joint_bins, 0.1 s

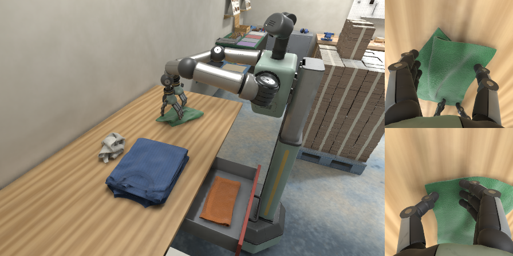R joints 97 -5 -134 39 -72 44 -46, 647 -90 885, -16 -1 -99, -99 -2 16, 41, tips 0 -30 145, 23 28 146, 0 29 147, -23 28 146. L joints 102 11 -119 69 -72 25 -26, 608 99 909, -10 -1 -100, 99 11 -10, 112, tips 0 63 149, 23 -67 149, 0 -66 149, -23 -66 148. Torso joints 725. Base. Camera 10 1190 1635, 32 -77 -55, -92 -40 3

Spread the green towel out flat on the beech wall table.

128 128 128 128 128 128 128 86 128 128 128 128 128 128 128 128 128 128 128 128 128 126 127 125 127 130 126 242 128 126 128 128 130 127 128 130 128 128 130 128 128 128 128 128
